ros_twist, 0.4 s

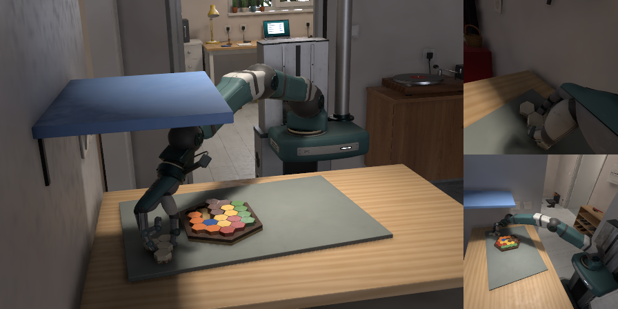R 699 -511 29, 37 14 -92, 37 -93 1, 15, tips 15 25 124, 15 67 126, 7 43 70. Base. Camera 1664 -515 531, -94 15 -31, 17 98 -4

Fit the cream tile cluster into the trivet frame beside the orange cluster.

twist: {linear: {x: -0.058, y: -0.003, z: 0.001}, angular: {x: -0.16, y: 0.34, z: 0.37}}
gripper: {position: 0.001}
thumb: {thumb_x: 0.000, thumb_y: 0.000, thumb_z: 0.000}
index: {index_x: 0.000, index_y: 0.000, index_z: 0.000}
middle: {middle_x: 0.000, middle_y: 0.000, middle_z: 0.000}
cmd_vel: {linear: {x: 0.000, y: 0.000}, angular: {z: 0.000}}
